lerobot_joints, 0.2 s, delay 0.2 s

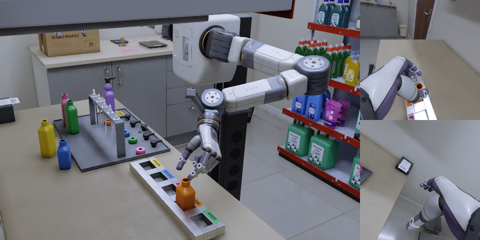R joints 99 84 -72 109 -96 81 -156, 492 -434 325, 0 0 -100, 100 0 0, 96, tips 15 -12 123, 21 106 124, 4 106 125, -13 107 122, -28 104 102. L joints 102 113 -120 126 17 -65 147, 404 592 135, 71 6 -70, 8 -100 0, 24, tips 15 -19 124, 15 -75 125, 6 -43 75, -10 -40 64, -21 -39 59. Torso joints 747. Base. Camera 792 1346 640, -40 -83 -39, -90 43 1
{"right_j1.pos": 99.3, "right_j2.pos": 84.4, "right_j3.pos": -72.4, "right_j4.pos": 108.7, "right_j5.pos": -95.7, "right_j6.pos": 81.4, "right_j7.pos": -155.6, "right_grip.pos": 100, "right_thumb_x.pos": 15.0, "right_thumb_y.pos": -12.0, "right_thumb_z.pos": 123.1, "right_index_x.pos": 21.1, "right_index_y.pos": 105.6, "right_index_z.pos": 124.2, "right_middle_x.pos": 4.0, "right_middle_y.pos": 106.3, "right_middle_z.pos": 125.3, "right_ring_x.pos": -12.5, "right_ring_y.pos": 106.7, "right_ring_z.pos": 121.6, "right_little_x.pos": -28.1, "right_little_y.pos": 104.4, "right_little_z.pos": 102.2, "left_j1.pos": 102.1, "left_j2.pos": 112.8, "left_j3.pos": -119.8, "left_j4.pos": 126.3, "left_j5.pos": 17.1, "left_j6.pos": -64.6, "left_j7.pos": 146.7, "left_grip.pos": 25, "left_thumb_x.pos": 14.9, "left_thumb_y.pos": -19.4, "left_thumb_z.pos": 124.3, "left_index_x.pos": 15.3, "left_index_y.pos": -74.5, "left_index_z.pos": 125.5, "left_middle_x.pos": 6.2, "left_middle_y.pos": -43.0, "left_middle_z.pos": 74.9, "left_ring_x.pos": -9.8, "left_ring_y.pos": -40.4, "left_ring_z.pos": 64.4, "left_little_x.pos": -21.3, "left_little_y.pos": -39.4, "left_little_z.pos": 58.6, "t1.pos": 747.0, "forward.pos": 0.0, "left.pos": 0.0, "turn_left.pos": 0.0}

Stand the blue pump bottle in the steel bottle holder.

{"right_j1.pos": 99.3, "right_j2.pos": 84.4, "right_j3.pos": -72.4, "right_j4.pos": 108.7, "right_j5.pos": -95.7, "right_j6.pos": 81.4, "right_j7.pos": -155.6, "right_grip.pos": 100, "right_thumb_x.pos": 14.9, "right_thumb_y.pos": -12.0, "right_thumb_z.pos": 123.1, "right_index_x.pos": 21.1, "right_index_y.pos": 105.6, "right_index_z.pos": 124.3, "right_middle_x.pos": 3.9, "right_middle_y.pos": 106.3, "right_middle_z.pos": 125.3, "right_ring_x.pos": -12.6, "right_ring_y.pos": 106.7, "right_ring_z.pos": 121.6, "right_little_x.pos": -28.1, "right_little_y.pos": 104.3, "right_little_z.pos": 102.2, "left_j1.pos": 102.2, "left_j2.pos": 112.7, "left_j3.pos": -119.9, "left_j4.pos": 126.3, "left_j5.pos": 17.1, "left_j6.pos": -64.6, "left_j7.pos": 146.7, "left_grip.pos": 100, "left_thumb_x.pos": 14.8, "left_thumb_y.pos": 12.6, "left_thumb_z.pos": 123.2, "left_index_x.pos": 23.9, "left_index_y.pos": -106.0, "left_index_z.pos": 124.3, "left_middle_x.pos": 6.0, "left_middle_y.pos": -97.6, "left_middle_z.pos": 126.8, "left_ring_x.pos": -9.9, "left_ring_y.pos": -40.4, "left_ring_z.pos": 65.8, "left_little_x.pos": -20.7, "left_little_y.pos": -38.6, "left_little_z.pos": 59.1, "t1.pos": 747.0, "forward.pos": 0.0, "left.pos": 0.1, "turn_left.pos": 0.0}
